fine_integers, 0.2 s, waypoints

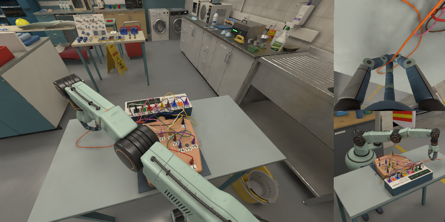R 509 452 71, 0 0 -100, -100 1 0, 0, tips 0 -5 147, 5 4 147, -6 4 147. Base. Head -13 46. Camera 56 192 587, 68 -16 -72, -22 -97 0
50854,45238,7122,22067,-22323,-63,0,0,-539,14664,523,391,14730,-560,359,14672,0,0,0,-2245,7988

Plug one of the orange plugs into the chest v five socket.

50846,45222,7154,22056,-22315,-60,1355,0,997,13769,-1565,-904,13216,1394,-815,13285,-3,-4,0,-2234,7992
